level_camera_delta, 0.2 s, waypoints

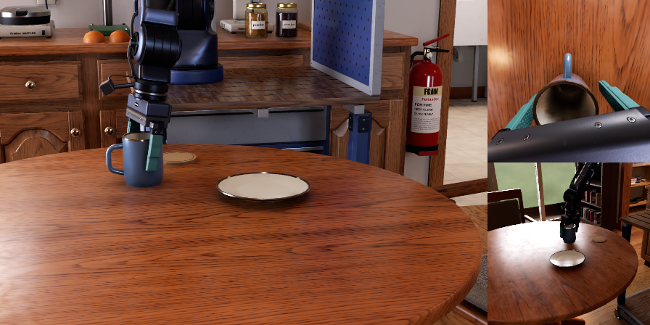R -205 397 1495, -16 98 -8, -47 0 88, 110. Camera 447, 0 26 97, 100 0 0

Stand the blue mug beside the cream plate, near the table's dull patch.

R500504500500500500463
